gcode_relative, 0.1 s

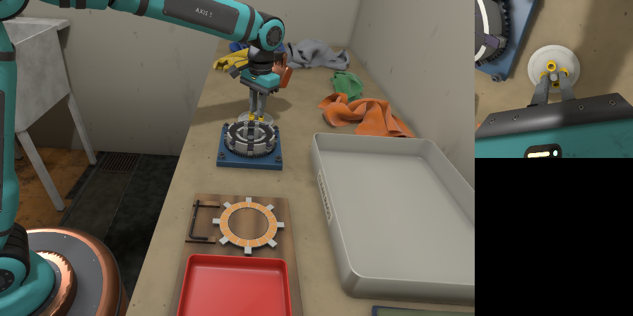R 780 137 36, 0 0 -100, -35 94 0, 21. Camera 421 -573 460, 31 73 -61, 93 -37 4

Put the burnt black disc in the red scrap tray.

G91 G1 X0.1 Y-0.3 Z6.4 A0.0 B0.0 C0.0 S28.8
